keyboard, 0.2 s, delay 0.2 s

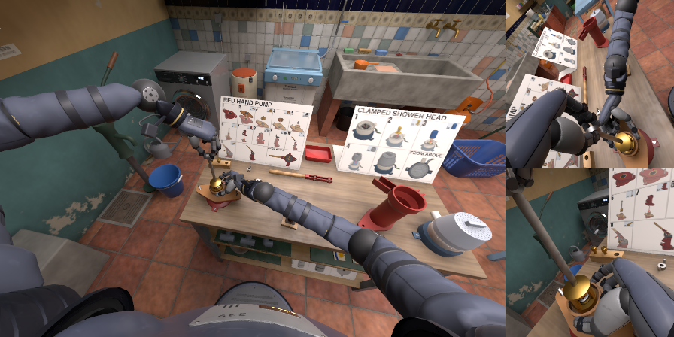R -138 572 386, -82 57 -6, -7 0 100, 37, tips 15 12 124, 15 81 125, 6 45 62, -10 43 56, -22 42 51. L -143 390 384, 0 100 0, -100 0 -10, 2, tips 15 -38 124, 24 -54 126, 6 -54 125, -10 -40 60, -21 -39 54. Base. Head 5 50. Camera 646, 0 76 64, 100 0 0

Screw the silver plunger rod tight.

R> x15 L> a1 s1 e23 x2 thumb 0 -1 0 ring 0 -1 -1
